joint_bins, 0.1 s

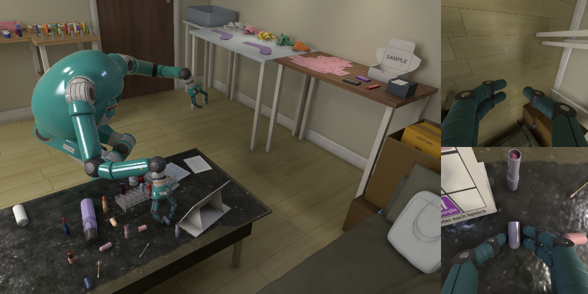R joints 52 35 17 92 8 -94 129, 572 -487 429, 22 -34 -91, -70 -71 9, 27, tips 0 -23 145, 12 22 147, -12 22 146. L joints 42 73 3 120 -134 87 74, 560 414 575, 47 19 -86, 67 56 48, 27, tips 0 23 145, 12 -21 146, -12 -21 146. Torso joints 157. Base. Camera 895 -1522 1438, -9 85 -51, 99 14 6

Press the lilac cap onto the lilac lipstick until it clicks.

128 128 128 128 128 128 128 37 128 128 128 128 128 128 128 128 128 128 128 128 128 128 128 128 56 128 128 128 128 128 128 128 128 128 128 128 128 128
